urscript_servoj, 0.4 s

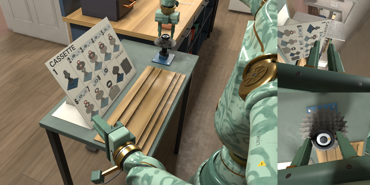R joints 95 62 -96 94 -122 101 86, 486 -374 144, 0 0 -100, -100 -9 1, 52. L joints 43 99 -77 125 -89 -41 93, 439 354 229, 88 -47 -1, 0 -1 100, 17. Torso joints 368. Base. Camera 152 741 734, 30 -70 -64, -92 -40 1
servoj([1.6615, 1.0735, -1.6736, 1.6375, -2.1317, 1.7705, 1.4982]) # right
rq_move(134) # right
servoj([0.7484, 1.7198, -1.3419, 2.1813, -1.5506, -0.7204, 1.6145]) # left
rq_move(215) # left
set_torso([0.368])
set_base([0.000, 0.000, 0.0000])

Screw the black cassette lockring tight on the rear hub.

servoj([1.7507, 1.0691, -1.7886, 1.6343, -2.0582, 1.7150, 0.6509]) # right
servoj([0.7504, 1.7239, -1.3398, 2.1855, -1.5490, -0.7178, 1.6135]) # left
set_torso([0.367])
set_base([0.000, 0.000, 0.0001])
